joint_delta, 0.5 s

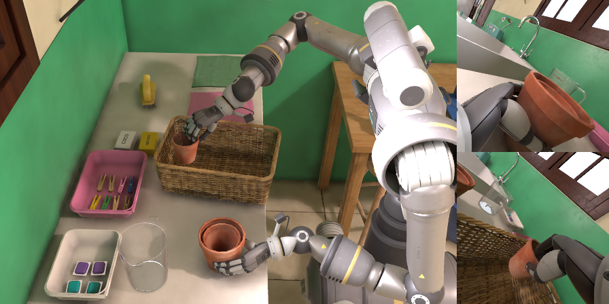R joints 101 58 -105 114 -150 31 -125, 633 -145 151, 36 10 -93, 75 56 35, 0, tips 15 40 100, 18 53 106, 4 49 104, -10 52 103, -23 70 92. L joints -2 18 -21 118 -58 -44 153, 539 176 51, 90 -38 -21, -39 -92 0, 81, tips 9 14 102, 19 -92 101, 4 -88 105, -10 -86 102, -23 -84 88. Torso joints 229. Camera 506 969 1077, 2 -76 -65, -100 -4 0

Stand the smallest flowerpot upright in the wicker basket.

R280478639435392476481500t499523484i499479491m500493496r500494498l499500500 L500501500500501499498496t498477503i500526505m499516500r500506501l500499499
